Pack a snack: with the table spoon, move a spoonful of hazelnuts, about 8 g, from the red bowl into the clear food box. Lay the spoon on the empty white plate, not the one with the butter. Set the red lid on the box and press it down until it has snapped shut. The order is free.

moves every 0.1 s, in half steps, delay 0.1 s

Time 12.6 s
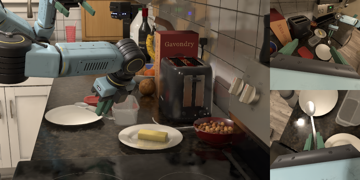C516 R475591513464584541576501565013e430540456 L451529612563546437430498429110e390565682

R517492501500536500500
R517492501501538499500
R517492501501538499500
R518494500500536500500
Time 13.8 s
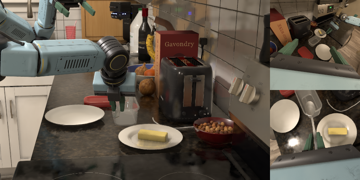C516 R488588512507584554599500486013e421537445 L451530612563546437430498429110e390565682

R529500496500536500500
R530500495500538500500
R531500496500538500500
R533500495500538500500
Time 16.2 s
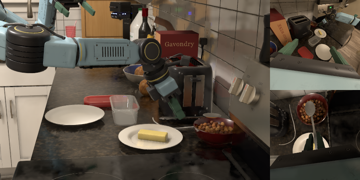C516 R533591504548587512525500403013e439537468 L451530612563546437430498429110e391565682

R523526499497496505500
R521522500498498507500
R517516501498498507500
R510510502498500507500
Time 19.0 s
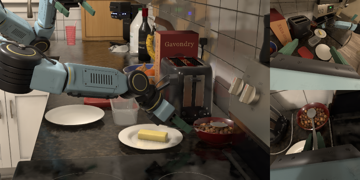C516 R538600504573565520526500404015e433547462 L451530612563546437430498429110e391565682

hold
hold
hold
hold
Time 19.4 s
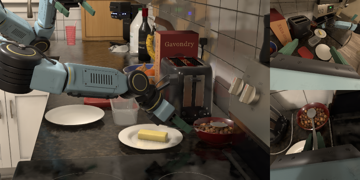C516 R538600504573565520526500404015e433547462 L451530612563546437430498429110e391565682

hold
hold
hold
hold
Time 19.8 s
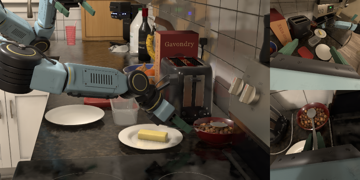C516 R538600504573565520526500404015e433547462 L451530612563546437430498429110e391565682

hold
hold
hold
hold
hold
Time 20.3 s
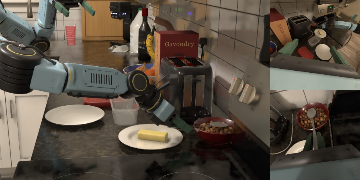C516 R538600504573565520526500404015e433547462 L451530612563546437430498429110e391565682

hold
hold
hold
hold
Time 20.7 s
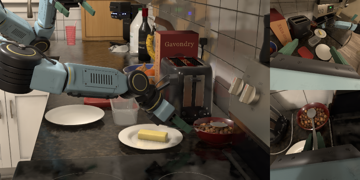C516 R538600504573565520526500404015e433547462 L451530612563546437430498429110e391565682

hold
hold
hold
hold
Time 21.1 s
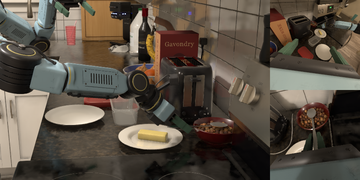C516 R538600504573565520526500404015e433547462 L451530612563546437430498429110e391565682

hold
hold
hold
hold
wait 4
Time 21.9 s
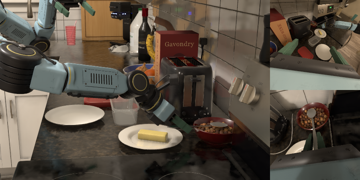C516 R538600504573565520526500404015e433547462 L451530612563546437430498429110e391565682

hold
hold
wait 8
R496490498498500507500
R490478495495500515500
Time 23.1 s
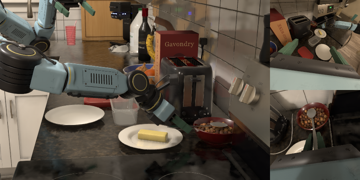C516 R538600504573566520526500404015e433547462 L451530612563546437430498429110e391565682

R486464493491500524500
R483458493491500532500
R483456496491500535500
R486456496489500536500
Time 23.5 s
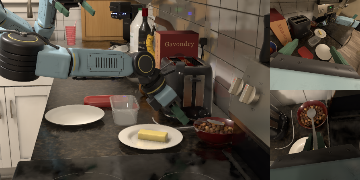C516 R535592503559580516527499404015e435540463 L451529612563546437430498429110e391565682

R486460496488500535500
R489464496489500533500
R490472495491500535500
R492476497491502535500
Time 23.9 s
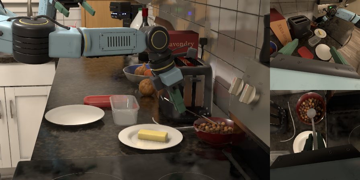C516 R532584502533594509527499404015e443531474 L451530612563546437430498429110e391565682

R494488500491500529500
R499500501493500519500
R504516502
R510528502499500499500
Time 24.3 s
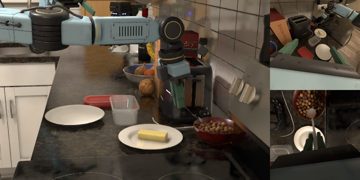C516 R531582502518598505527500404015e447528486 L451530612563546437430498429110e391565682

R513536502502500493500
R515534502502500490500
R517530504504500486500
R517528504505500482500
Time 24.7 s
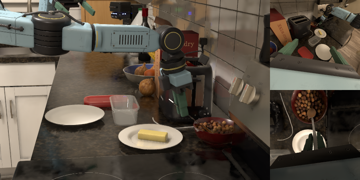C516 R534589503524597506527499404015e447531489 L451529612563546437430498429110e391565682

R514528501506500476500
R511530501508500469500
R505528503511500467500
R501522501512500465500
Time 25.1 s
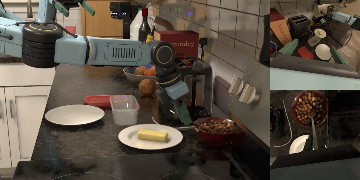C516 R537595504542590510527498404015e444537478 L451529612563546437430498429110e391565682

R497514500511500464500
R494510500509500465500e464514444
R492508499509500465500
R492508499511500467500
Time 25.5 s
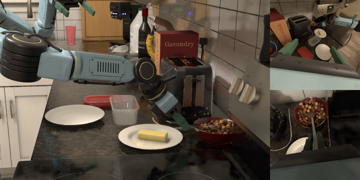C516 R536599503564575516526498403015e436541465 L451529612563546437430498429110e391565682

R489504499512498468500
R487498498509498471500
R487494498506500479500
R490492498504500486500
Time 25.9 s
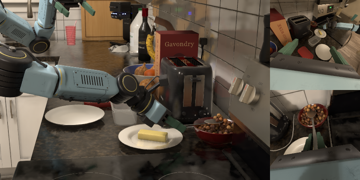C516 R533599503579558521526499404015e428547457 L451530612563546437430498429110e390565682

R496494498
R499498499500500497500
hold
R500500500
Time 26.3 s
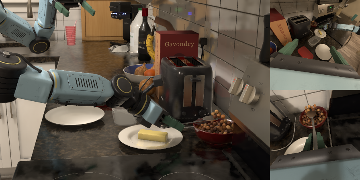C516 R533598503581554522526499404015e425550455 L451530612563546437430498429110e390565682

hold
hold
R494500502500498500500
R487498503500496500500
R478498506500494500500
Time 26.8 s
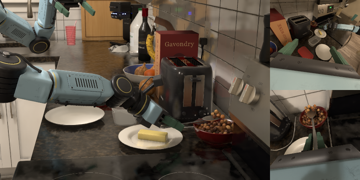C516 R532598503581554522527499404015e425549454 L451530612563546437430498429110e390565682

R473496508500492500500
R467496511500490500500
R459496514500488500500
R452496515500486500500e480484475
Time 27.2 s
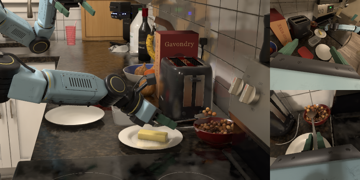C516 R526597505580554527532499405015e422549451 L451530612563546437430498429110e390565682

R446494518500484500500
R445494519501484499500
R445496522501482501500
R446494521501482501500
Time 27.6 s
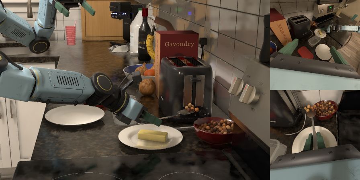C516 R515596508577554535543498410015e417546445 L451530612563546437430498429110e390565682

R449492521500482500500
R448498522500482500500
R452496524500482500500
R453498525500482500500
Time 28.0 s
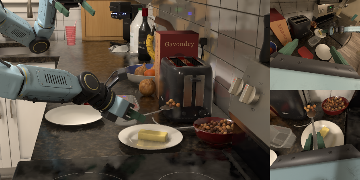C516 R504595513571554545554499416015e412543441 L451530612563546437430498429110e390565682

R454498527500482500500
R454498527501482499500
R456498528500480500500
R459500529500480500500
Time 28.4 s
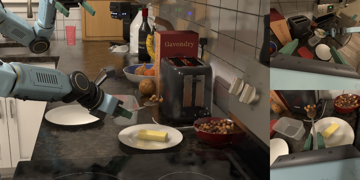C516 R494595519565554554565498424015e410541438 L451530612563546437430498429110e390565682

R461500532500480500500e507480499
R461500534501480501500
R465500533500480500500
R467502532500480500500
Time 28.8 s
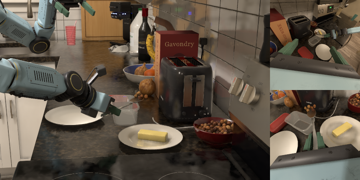C516 R484595526554554564577499436015e411537438 L451530612563546437430498429110e391565682

R471502528500482500500
R477502523500486500500
R482500519500490500500
R486500515500492500500
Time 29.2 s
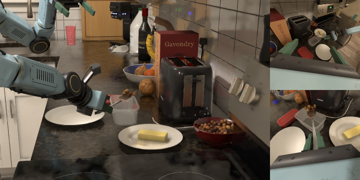C516 R479595531547554570583498445015e413534439 L451530612563546437430498429110e391565682

R491500511501494499500
R494500505
hold
hold
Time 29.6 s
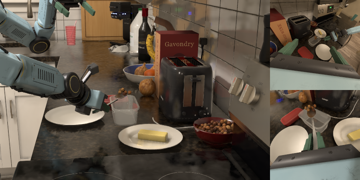C516 R477595534544554572586498449015e414534439 L451530612563546437430498429110e391565682

hold
R500498500494500505500
R501496499485500510500
R503492500478500514500
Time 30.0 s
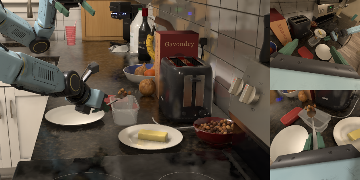C516 R477595534543557570586499449015e415532440 L451530612563546437430498429110e391565682

R504490499472500517500
R503486500469498519500
R503482500466498519500e539456529
R504478504466500519500e542454538
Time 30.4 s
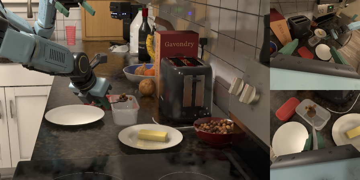C516 R477593534533576556586500449015e421525443 L451530612563546437430498429110e391565682

R507478507468500518500
R508480512469500519500
R509478513469500519500
R510476515468500518500
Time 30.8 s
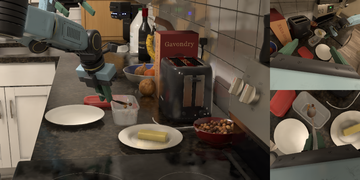C516 R479587536520592533586500450015e433514456 L451530612563546437430498429110e390565682

R510478515468500518500
R510480518468500518500
R513480521468500518500
R514480522468500518500
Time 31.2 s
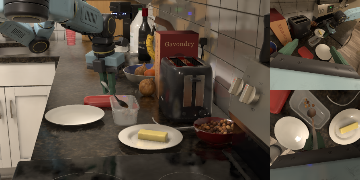C516 R480583539508599513586499450015e439509468 L451530612563546437430498429110e390565682

R513482521471500518500
R506488513481500512500
R503494503494500502500
R499492493506500495500
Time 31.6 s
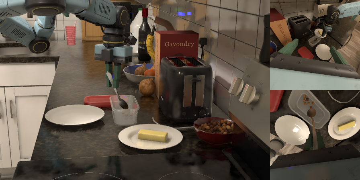C516 R482580542498600495586500450015e445506484 L451530612563546437430498429110e390565682

R494488487515500492500
R488480484523500487500
R487476482528502483500e463492418
R480480483529502482500e458496419
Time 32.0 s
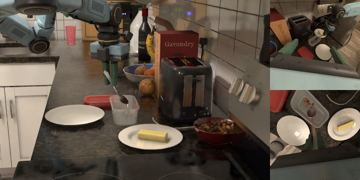C516 R481577540505600508586499450015e442506475 L451530612563546437430498429110e390565682

R472492490531500483500e455510419
R462510499532498482500e456522426
R450526507532500482500
R438540515531500483500
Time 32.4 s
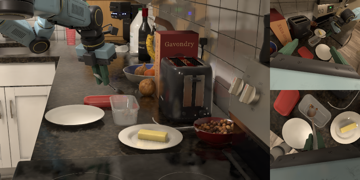C516 R473578539520592533586499449015e431509455 L451530612563546437430498429110e391565682

R432548523529500482500
R432552526531500481500
R432552528532500482500
R433552530532498482500
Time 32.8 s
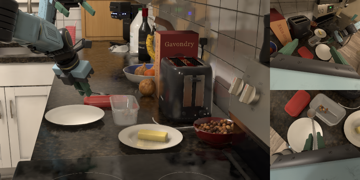C516 R460587543531581550586499449015e426518448 L451530612563546437430498429110e391565682

R439550530531498483500
R453540525525500486500
R466528519519500488500e461578489
R481514512e468556491
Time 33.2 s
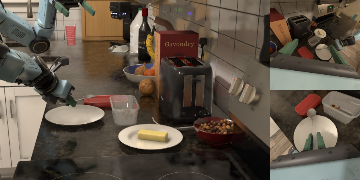C516 R447598549539564566586500449015e417540443 L451529612563546437430498429110e391565682

R494506502503500497500
hold
hold
R500510500501500499500e489518499
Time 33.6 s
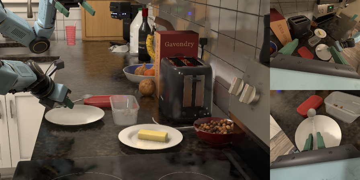C516 R447599550540563567586500449015e415543442 L451530612563546437430498429110e390565682

R500522500503500497500e476538497
R503532500504500496500e466552498
R504538499506500498500e460556500
R503532500e466546501
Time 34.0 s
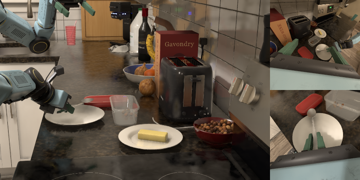C516 R447604550541561568586499449015e411550442 L451530612563546437430498429110e390565682

R501524499501500499500e476532503
R501516499e484520500
R500510500501500499500
hold
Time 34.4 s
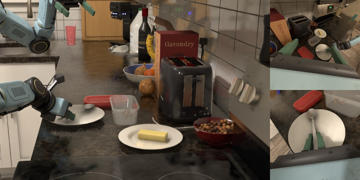C516 R447609549541560569586499450015e405557442 L451530612563546437430498429110e390565682

R500502500500500500515
hold
hold
hold
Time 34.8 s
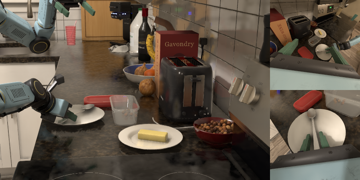C516 R447609549541559569586499450030e405558442 L451530612563546437430498429110e391565682

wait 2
R501480507
R506460516500502500506e505504506
R514444528499504501500
R516440536498508504515
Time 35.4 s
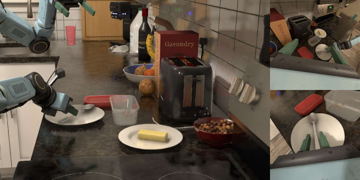C516 R448604552542560569586499449036e405558443 L451529612563546437430498429110e390565682

R523452544497514505500
R525472550495522507510
R529488554494528508500
R529498557494530511510
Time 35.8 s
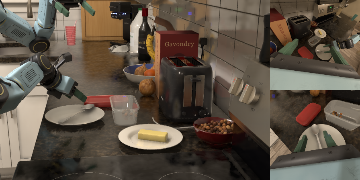C516 R453595562547563561579502438056e414563452 L451530612563546437430498429110e390565682

R529502557494532511500e546540598
R528502556492532509510
R528504556491532511500
R528504556492532512510
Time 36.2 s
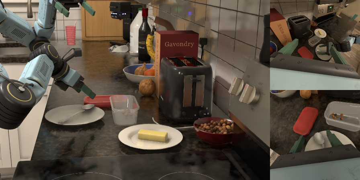C516 R459595574554570546562504421076e423572473 L451530612563546437430498429110e390565682

R526504554494532511500
R526502554494532511510e532492600
R525502555494532511500e541468595
R525502555491532511509e541454592
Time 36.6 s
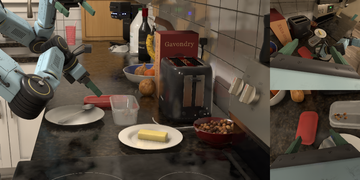C516 R465596586557577529541504409096e430574496 L451530612563546437430498429110e390565682

R525504555491530511500e535448591
R524502554494530511505e529446587
R519502542495526510500e520452571
R514500531497518505500e512462550
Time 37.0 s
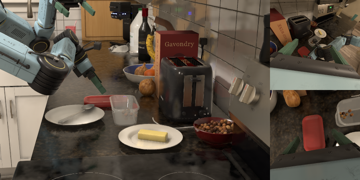C516 R471597598555583510516501401110e438561519 L451530612563546437430498429110e390565682

R506500516e505480527
R501500504499502501500
hold
hold
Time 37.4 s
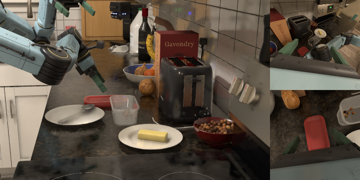C516 R472597600554584506512500401110e439558523 L451529612563546437430498429110e390565682

R503512500e504492496
R504528499e506488495
R504540499501500499500e506490495
R503548500e503494497
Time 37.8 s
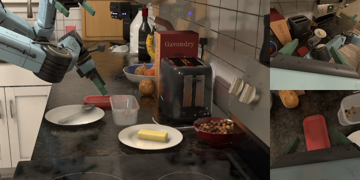C516 R472601600554584506512500401110e440557523 L451529612563546437430498429110e390565682

R503544500e500502500
R500532500
R499524499
R500516500
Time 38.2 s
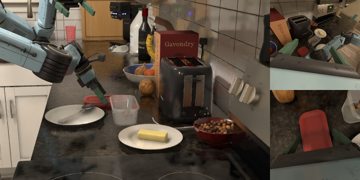C516 R473609600554584507512500401110e440557522 L451530612563546437430498429110e390565682

hold
hold
R500500500500502500475
hold
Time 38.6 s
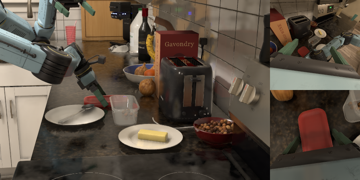C516 R473610600554584507512500401110e439558522 L451529612563546437430498429110e391565682

hold
hold
hold
hold
R499480496500496500500
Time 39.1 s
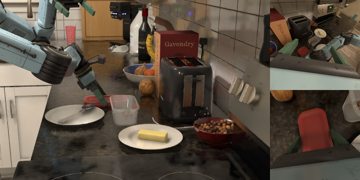C516 R473610600554584506511500401097e439558523 L451530612563546437430498429110e390565682

R499456493500492500500
R499430487501488501500
R500418482500486500500
R500434473500478500500
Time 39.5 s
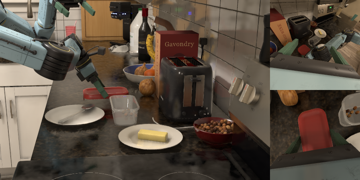C516 R472599598554584511518501402097e442555519 L451530612563546437430498429110e390565682

R501458467500472500500
R501476462500468500500
R498486459500466500500
R498494456500464500500
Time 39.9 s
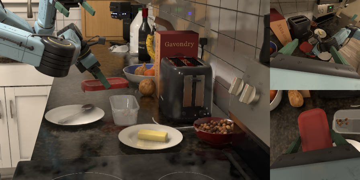C516 R472591591551584522539500408097e445549507 L451530612563546437430498429110e390565682

R498498456500462500500
R498498456500462500500
R498498456500462500500
R500498455500462500500
